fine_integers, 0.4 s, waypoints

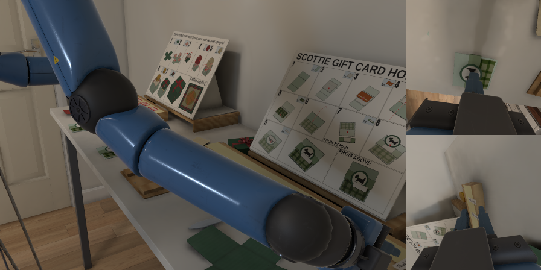R 142 -780 79, 67 -51 -54, -44 33 -84, 24. L 504 -46 32, 0 0 -100, -61 -79 0, 0. Base. Camera -389 -702 452, 87 35 -35, 37 -93 -1
14199,-78023,7883,-10899,21866,-11921,2368,50421,-4592,3202,29735,-10075,-72,0,0,0,0

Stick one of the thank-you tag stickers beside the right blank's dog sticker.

17914,-80827,4902,-10900,21868,-11913,2368,50403,-4595,3212,29737,-10076,-70,0,5,-6,-2
